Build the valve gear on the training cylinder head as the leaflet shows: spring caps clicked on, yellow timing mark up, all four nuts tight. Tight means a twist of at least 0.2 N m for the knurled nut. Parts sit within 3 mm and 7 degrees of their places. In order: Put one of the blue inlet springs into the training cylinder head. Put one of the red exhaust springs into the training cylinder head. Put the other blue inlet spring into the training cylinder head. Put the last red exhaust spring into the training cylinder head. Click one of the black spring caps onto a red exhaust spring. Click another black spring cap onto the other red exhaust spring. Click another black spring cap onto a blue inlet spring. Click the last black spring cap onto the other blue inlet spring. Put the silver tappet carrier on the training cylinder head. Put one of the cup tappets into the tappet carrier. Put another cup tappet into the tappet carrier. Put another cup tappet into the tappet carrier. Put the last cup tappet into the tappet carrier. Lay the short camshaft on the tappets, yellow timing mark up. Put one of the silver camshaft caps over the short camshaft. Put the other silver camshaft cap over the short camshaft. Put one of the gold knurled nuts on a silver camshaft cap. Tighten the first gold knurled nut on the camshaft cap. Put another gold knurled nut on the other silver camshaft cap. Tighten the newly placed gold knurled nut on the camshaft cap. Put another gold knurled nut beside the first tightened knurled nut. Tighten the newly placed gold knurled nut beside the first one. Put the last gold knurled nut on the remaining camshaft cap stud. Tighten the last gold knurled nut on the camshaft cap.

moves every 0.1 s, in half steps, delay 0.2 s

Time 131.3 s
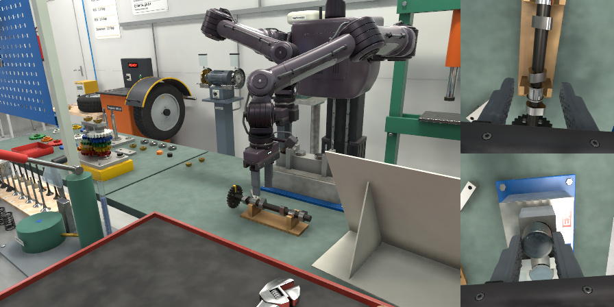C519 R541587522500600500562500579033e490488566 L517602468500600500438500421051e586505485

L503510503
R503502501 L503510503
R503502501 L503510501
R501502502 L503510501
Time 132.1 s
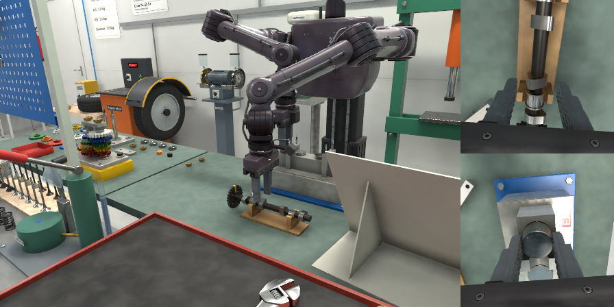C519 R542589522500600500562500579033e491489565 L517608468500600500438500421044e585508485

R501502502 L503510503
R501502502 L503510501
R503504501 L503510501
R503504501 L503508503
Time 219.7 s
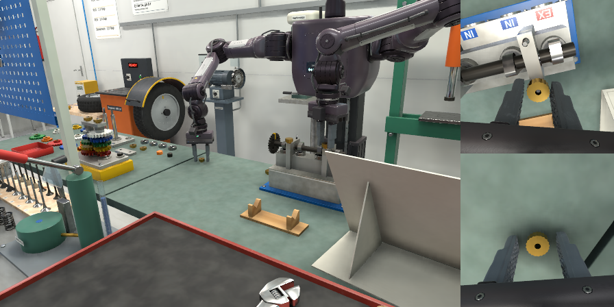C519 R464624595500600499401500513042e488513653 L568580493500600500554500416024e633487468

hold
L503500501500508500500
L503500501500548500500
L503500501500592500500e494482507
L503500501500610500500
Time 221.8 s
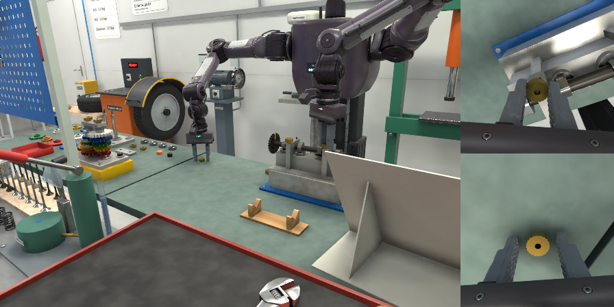C519 R464624595500600500401500513042e488513653 L568580493500600500460500592023e629472475

L501500502502614499500e496500500
L501500502502614499500e498508496
L501500502500614500500
L501500502500612500500e497504497
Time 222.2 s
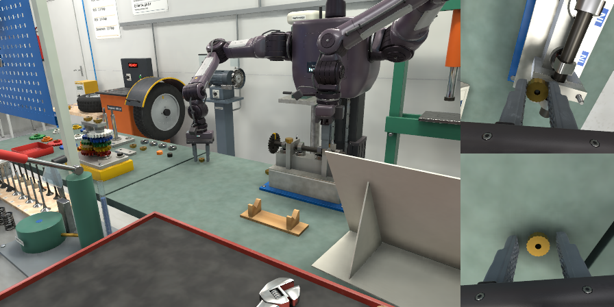C519 R464624595500600499401500513042e488513653 L568580493500600500554500584023e629472475

L501500502500614500500
L501500502502614499500
L503500501502606499500
L503500501500566500500
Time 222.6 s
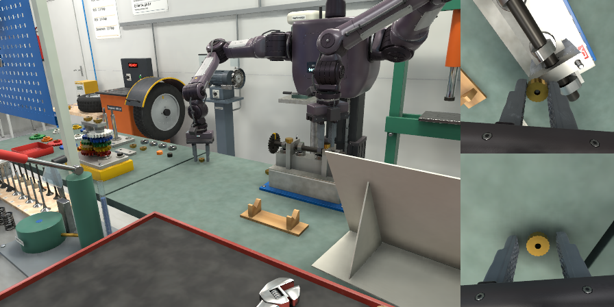C519 R464624595500600499401500513042e488513653 L568581493500600499599500513023e629472475

L503500501500522500500
hold
hold
L503500501500498500515
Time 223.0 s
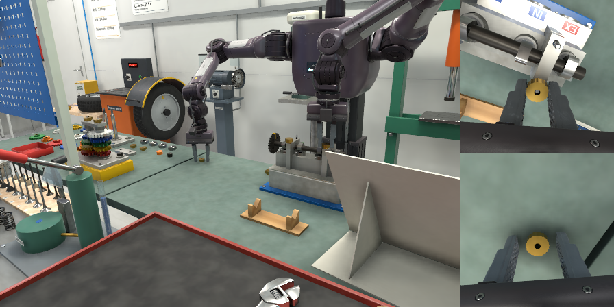C519 R464624595500600499401500513042e488513653 L568581493500600500593500463023e629470476

L503500501500498500510
L501500502500500500500
L503500501500494500500
L503500501500452500500
L503500501500408500500
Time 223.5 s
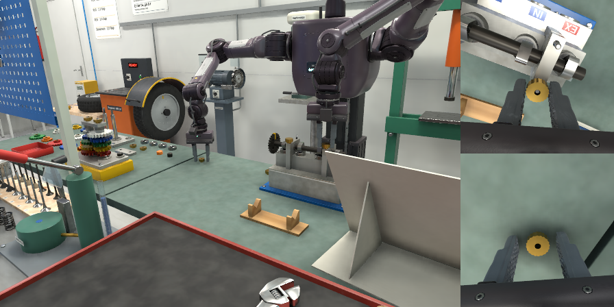C519 R464624595500600499401500513042e488513653 L567581493500600500593500463032e629470476

L504500500500390500500
L504498500500388500500
L503498501500386500500e502518490
L503500501498386501500
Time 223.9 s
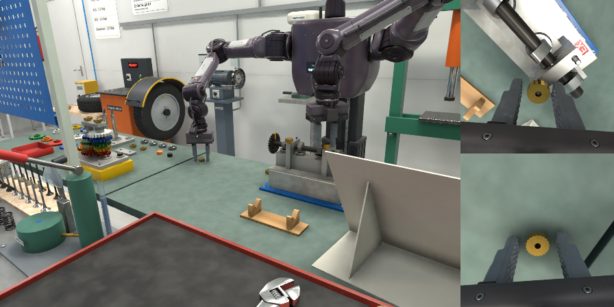C519 R464624595500600499401500513042e488513653 L567581493500600500598500520033e629474474

L503500501498386501500
L503500501500386500500e502518490
L504500498500386500500
L503500501498386501500
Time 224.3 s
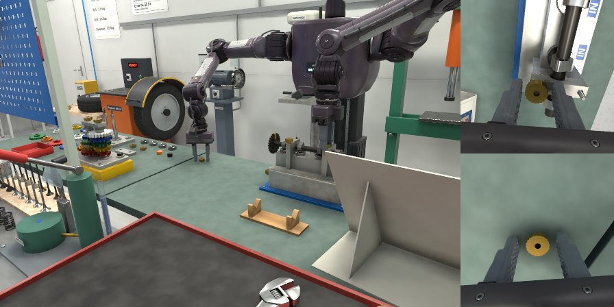C519 R464624595500600499401500513042e488513653 L567581493500600500548500588033e631478472

L503498501498386501500e501514493
L504498500500386500500
L503498501501388502500
L503500501498386501500e500520491
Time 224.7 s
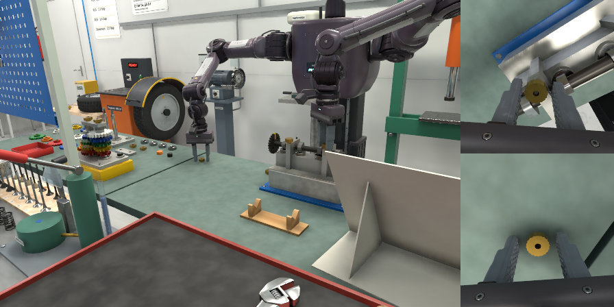C519 R464624595500600499401500513042e488513653 L567581493500600500474501597033e631482470

L503500501500386500500
L503500501500386500500e496500500
L504500500500386500500e495488504
L503498501498388501500
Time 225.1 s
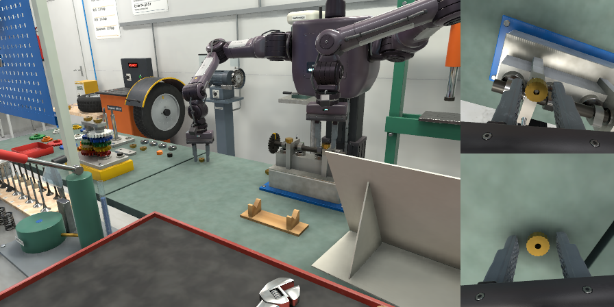C519 R464624595500600499401500513042e488513653 L567581493500600500405500532033e632487468

L503498501498386501500e498510496
L504500500500386500500e497492503
L504500500500386500500
L503498501500386500500e498508496
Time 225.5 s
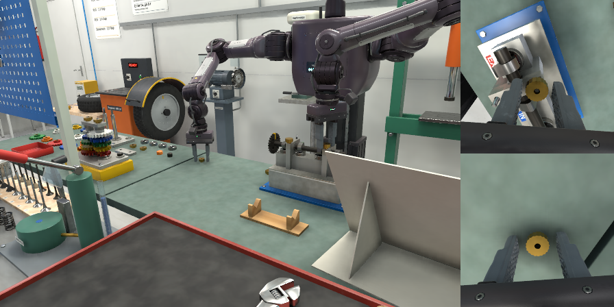C519 R464624595500600499401500513042e488513653 L567581493500600499414500449033e632486468

L503500501501386502500e498496501
L502500499499386503500e497490503
L503498501500386500500
L503498501500396500500
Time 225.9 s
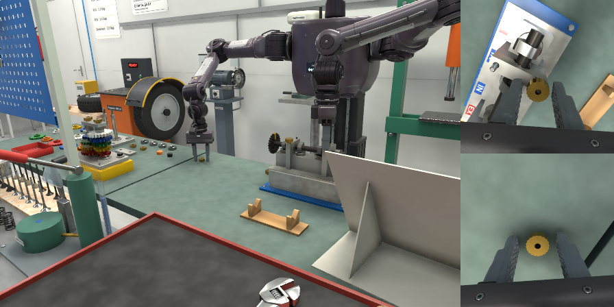C519 R464624595500600499401500513042e488513653 L567581493500600500484500401033e632485468

L504500500500436500500e499506498
L504500500500476500500
hold
hold
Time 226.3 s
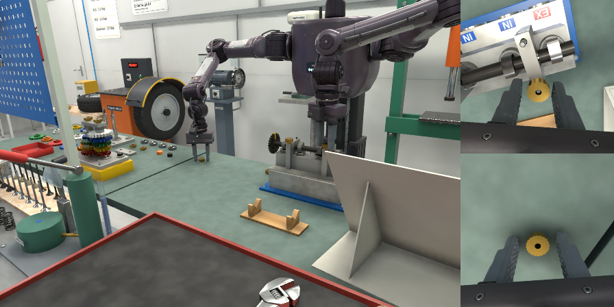C519 R464624595500600499401500513042e488513653 L567581493500600500552499415033e632487468

L503500501500502500467
hold
hold
hold
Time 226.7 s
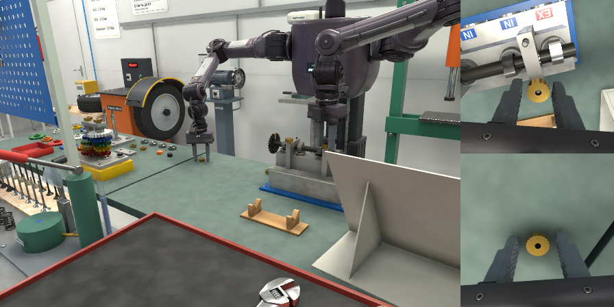C519 R464624595500600499401500513042e488513653 L567581493500600499554499416033e632486468

hold
hold
L503498503501508502500
L503498503501548502500
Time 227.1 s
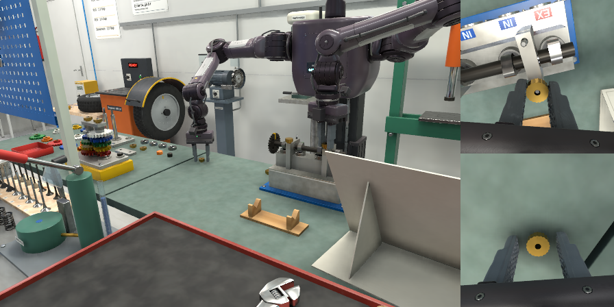C519 R464624595500600499401500513042e488513653 L567581493501600499554499416023e632486468

L503498503500592500500
L503498503502610499500e494486505
L503498501502614499500
L503498501500614500500e493478510
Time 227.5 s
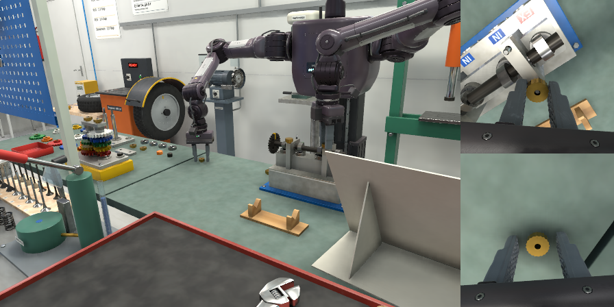C519 R464624595500600499401500513042e488513653 L567581493500600499520499402023e632486468

L503498501500614500500
L503498501500614500500
L503498501500614500500e491482509
L503498501500614500500
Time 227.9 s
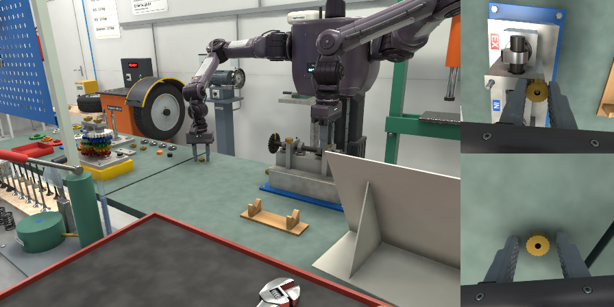C519 R464624595500600499401500513042e488513653 L567581493500600500438500421023e631481470

L503498501500614500500
L503498501499612498500e488480512
L503498501499612498500
L503500501500614500500e489478514
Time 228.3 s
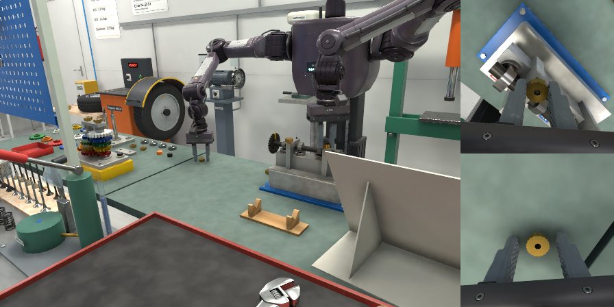C519 R464624595500600499401500513042e488513653 L568581493500600500400500507023e631478472

L503500501500614500500
L503500501500614500500e493496503
L501500502499614498500
L501500502499614498500
